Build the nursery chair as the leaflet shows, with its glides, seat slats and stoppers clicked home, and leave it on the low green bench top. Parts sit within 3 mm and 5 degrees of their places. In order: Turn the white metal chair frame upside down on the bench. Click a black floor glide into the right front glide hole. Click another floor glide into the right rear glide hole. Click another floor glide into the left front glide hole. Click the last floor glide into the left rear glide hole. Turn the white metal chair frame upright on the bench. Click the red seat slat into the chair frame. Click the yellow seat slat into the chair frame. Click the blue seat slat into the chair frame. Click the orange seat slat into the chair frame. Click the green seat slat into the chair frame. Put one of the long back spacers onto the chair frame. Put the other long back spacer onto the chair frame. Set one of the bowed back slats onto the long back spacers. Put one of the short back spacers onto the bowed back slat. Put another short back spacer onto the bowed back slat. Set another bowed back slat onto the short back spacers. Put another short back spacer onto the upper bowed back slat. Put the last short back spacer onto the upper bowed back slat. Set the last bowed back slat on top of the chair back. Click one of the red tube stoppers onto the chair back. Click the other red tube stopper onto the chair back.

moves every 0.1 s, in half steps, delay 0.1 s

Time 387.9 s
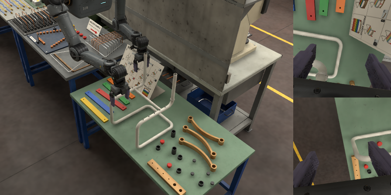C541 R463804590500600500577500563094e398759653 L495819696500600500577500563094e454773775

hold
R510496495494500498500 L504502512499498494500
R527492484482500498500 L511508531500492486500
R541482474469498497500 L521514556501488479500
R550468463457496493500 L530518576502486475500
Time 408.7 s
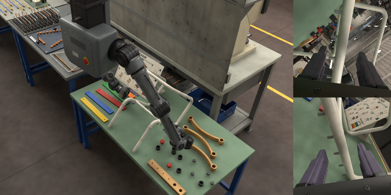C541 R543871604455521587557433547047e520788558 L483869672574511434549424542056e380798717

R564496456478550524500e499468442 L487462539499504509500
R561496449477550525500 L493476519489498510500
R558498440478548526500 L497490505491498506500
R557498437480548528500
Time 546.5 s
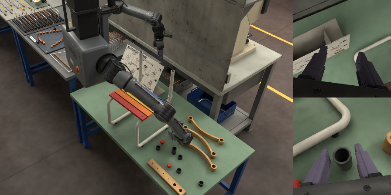C541 R551890609473557577594500533047e525781545 L531812726513598488513486402055e451723743

hold
R503498499500500500460
R500500500500500500460
R500500500500500500460
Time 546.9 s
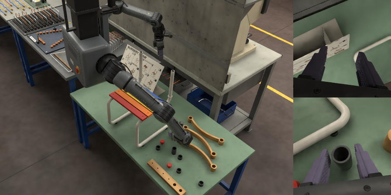C541 R551890609473557577595501533047e525781545 L531812726513598488513486402055e451723743

R500500500500500500460
R500500500500500500469
hold
hold
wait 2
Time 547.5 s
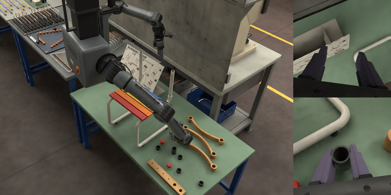C541 R551891609473557577595501533030e525781545 L531812726513598488513486402055e451723743

hold
R500478500
R500452500
R503430499
R500418500
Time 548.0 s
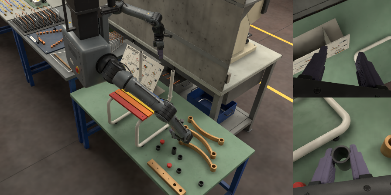C541 R551881609473557577595500532030e527773539 L531812726513598488513486402055e451723744

R498404503
R495394504501500503500
R495388504501500506500
R498386503501500506500
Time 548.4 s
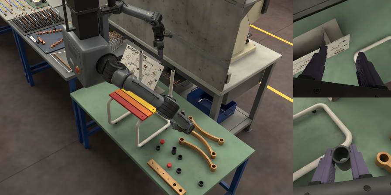C541 R550858609473557578595502532030e526756527 L531812726513598488513486402055e451723744

R498386503500500504500
R499386502500500504500
R500386500
R503386499501498506500
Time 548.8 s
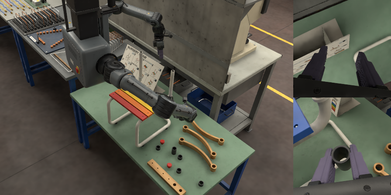C541 R550833610472557578595504531030e519745516 L531812726513598488513486402055e451723744

R504386498
R506386499501500503500
R507386497
R509386494501500503500
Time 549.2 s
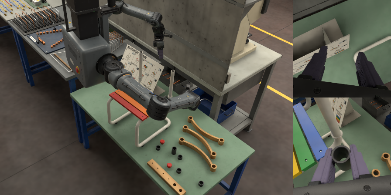C541 R551808609471556578595506531030e512740509 L531812726513598488513486402055e451723744

R510386492
R509386494
R509388494
R508390495500498500500
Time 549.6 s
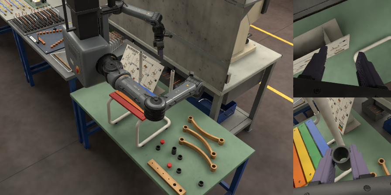C541 R552783607471556578595506531030e509738507 L531812726513598488513486402055e451723744

R501396506500498496500
R491408518500498493500
R482436524500496493500
R479462525502496494500
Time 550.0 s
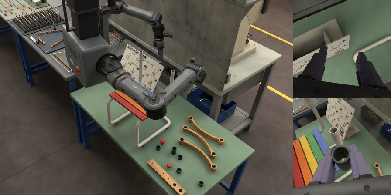C541 R551764610472557577595502533030e510735508 L531812726513598488513486402055e451723744

R487484516
hold
R500500500500500500500
hold
R498500503
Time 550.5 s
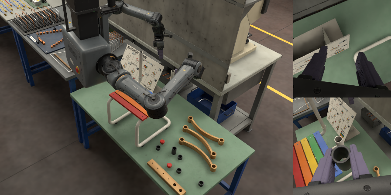C541 R549762612472557577594501533030e510735508 L531812726513598488513486402055e451723743

R490502520
R481504537
R476504549
R473504554
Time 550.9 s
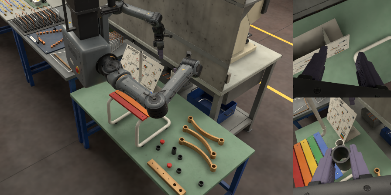C541 R546762618472557577594501533030e512735509 L531812726513598488513486402055e451723743

R473504549
R480504539499502497500
R489508521
R496510507500500500500
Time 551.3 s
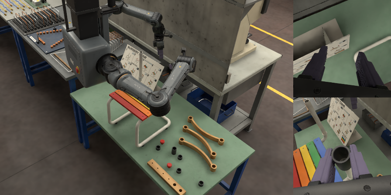C541 R541763628473558577594500533030e514734511 L531812726513598488513486402055e451723743

R500512500
R501512498
R500508500
hold
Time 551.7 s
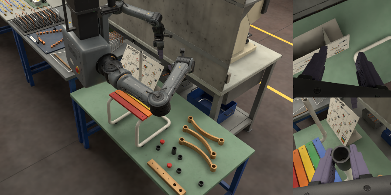C541 R541766628473558577594500533030e514735511 L531812726513598488513486402055e451723743

hold
hold
R500520500
R500542500
